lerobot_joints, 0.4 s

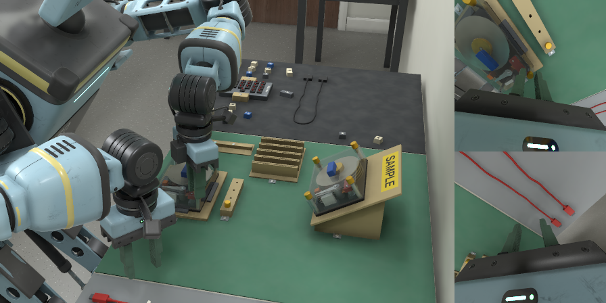R joints 147 72 -111 131 -84 87 98, 390 -318 73, 0 0 -100, -65 -76 0, 39. L joints 139 2 -103 99 -76 76 134, 411 -68 63, 0 0 -100, 65 -76 0, 20. Torso joints 320. Base. Camera 715 -1060 765, -20 83 -51, 97 23 0
{"right_j1.pos": 146.9, "right_j2.pos": 72.3, "right_j3.pos": -111.1, "right_j4.pos": 131.5, "right_j5.pos": -83.6, "right_j6.pos": 86.7, "right_j7.pos": 98.1, "right_grip.pos": 35, "left_j1.pos": 139.0, "left_j2.pos": 1.7, "left_j3.pos": -102.8, "left_j4.pos": 98.9, "left_j5.pos": -75.5, "left_j6.pos": 75.9, "left_j7.pos": 133.9, "left_grip.pos": 18, "t1.pos": 319.7, "forward.pos": 0.0, "left.pos": 0.0, "turn_left.pos": 0.0}

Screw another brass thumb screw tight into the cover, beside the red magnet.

{"right_j1.pos": 146.8, "right_j2.pos": 72.3, "right_j3.pos": -111.1, "right_j4.pos": 131.5, "right_j5.pos": -83.7, "right_j6.pos": 86.6, "right_j7.pos": 98.2, "right_grip.pos": 35, "left_j1.pos": 139.0, "left_j2.pos": 1.8, "left_j3.pos": -102.8, "left_j4.pos": 98.9, "left_j5.pos": -75.5, "left_j6.pos": 75.9, "left_j7.pos": 141.3, "left_grip.pos": 2, "t1.pos": 319.8, "forward.pos": 0.0, "left.pos": 0.0, "turn_left.pos": 0.0}
